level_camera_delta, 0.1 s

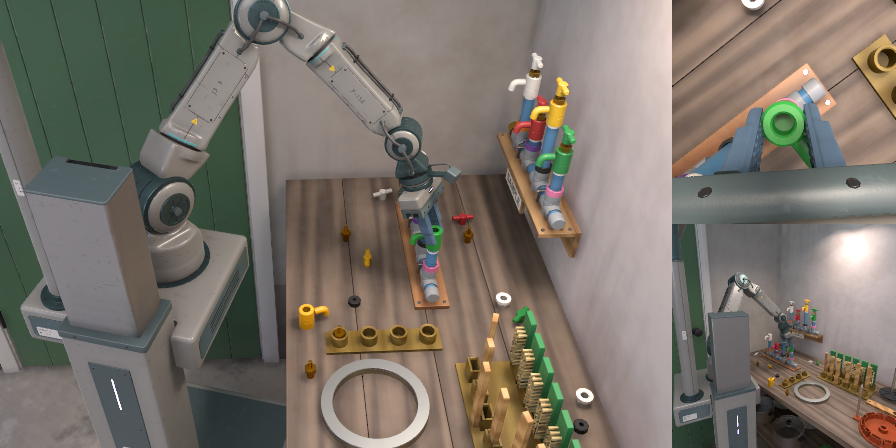R 212 977 1131, 33 92 -19, -48 0 -87, 31. Base. Camera 1898, 1 64 76, 100 -1 0

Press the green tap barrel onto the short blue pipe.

R501515500500500501470 B500500500
